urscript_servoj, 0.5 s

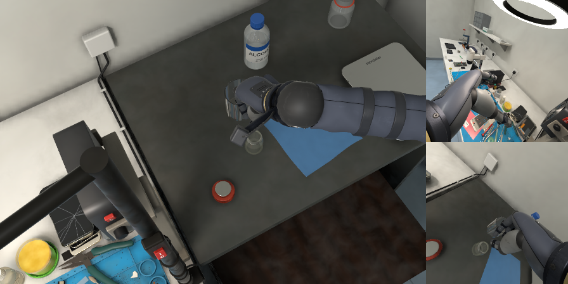R joints -14 71 15 106 42 -71 55, 467 -561 855, 3 -2 -100, 76 -64 3, 0, tips 15 35 124, 16 57 125, 6 43 74, -10 40 66, -21 39 59. L joints 70 21 -52 125 21 -95 118, 542 -18 1132, 49 -70 -52, -85 -50 -13, 96, tips 15 12 123, 21 -106 124, 4 -106 125, -13 -107 122, -28 -104 102. Torso joints 625. Camera 360 -141 1641, 19 -40 -90, -95 -30 -7
servoj([-0.2468, 1.2460, 0.2687, 1.8525, 0.7325, -1.2375, 0.9516]) # right
rq_move(255) # right
set_thumb([0.015, 0.035, 0.124]) # right
set_index([0.016, 0.057, 0.125]) # right
set_middle([0.006, 0.043, 0.074]) # right
set_ring([-0.010, 0.040, 0.066]) # right
set_little([-0.021, 0.039, 0.059]) # right
servoj([1.2230, 0.3620, -0.9131, 2.1767, 0.3743, -1.6611, 2.0662]) # left
rq_move(0) # left
set_thumb([0.015, 0.012, 0.123]) # left
set_index([0.021, -0.106, 0.124]) # left
set_middle([0.004, -0.106, 0.125]) # left
set_ring([-0.013, -0.107, 0.122]) # left
set_little([-0.028, -0.104, 0.102]) # left
set_torso([0.625])

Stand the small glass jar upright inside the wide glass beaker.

servoj([-0.2761, 1.2023, 0.2608, 1.8497, 0.6825, -1.2024, 0.9555]) # right
set_index([0.016, 0.058, 0.126]) # right
set_middle([0.006, 0.043, 0.075]) # right
set_ring([-0.010, 0.040, 0.067]) # right
